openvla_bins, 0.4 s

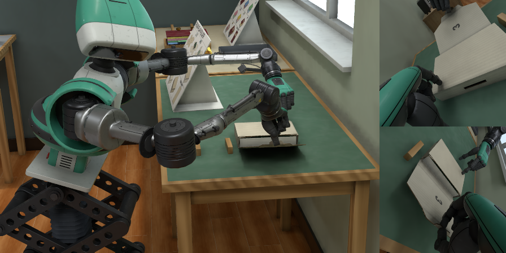R 253 53 1827, 34 89 30, 4 -33 94, 0, tips 18 37 107, 20 50 107, 6 44 65, -10 41 58, -21 41 53. L 301 -32 2157, 8 98 18, -26 -15 95, 67, tips 15 12 123, 16 -96 126, 6 -44 74, -10 -40 66, -22 -39 60. Base. Camera 760, -4 -94 -34

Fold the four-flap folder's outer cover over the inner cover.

128 136 127 69 129 130 0 128 128 128 128 128 129 128 128 127 128 129 127 128 129 127 128 128 128 128 128 128 170 128 128 128 128 128 128 128 128 128 128 128 128 128 128 128 128 128 128
